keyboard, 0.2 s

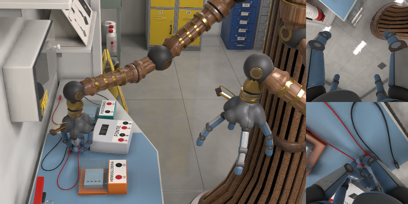R -272 1100 1422, 0 100 4, 1 -4 100, 0, tips 0 34 122, 9 -1 178, -7 43 179, -11 -1 179. L 284 809 1084, -10 99 3, 6 -2 100, 195, tips 0 110 179, 110 0 179, 0 -110 179, -110 0 179. Base. Camera 1127, 2 52 86, 100 -3 0

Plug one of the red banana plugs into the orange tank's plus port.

R> r18 s1 index -1 1 0 middle 7 4 -1 ring 0 1 0
